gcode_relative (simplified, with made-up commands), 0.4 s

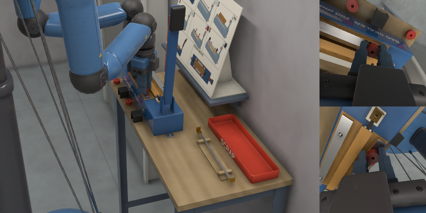R 365 -12 97, 0 0 -100, -82 -57 0, 23. L 387 116 96, 0 0 -100, -9 100 0, 23. Base. Camera -326 -1362 974, 41 74 -53, 88 -48 0

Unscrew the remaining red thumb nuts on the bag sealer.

T1 G91 G1 X0.7 Y-0.5 Z-0.2 A-0.3 B-0.1 C11.5 S13.3
T2 G91 G1 X-0.4 Y-0.1 Z-0.1 A0.0 B0.0 C11.4 S13.3
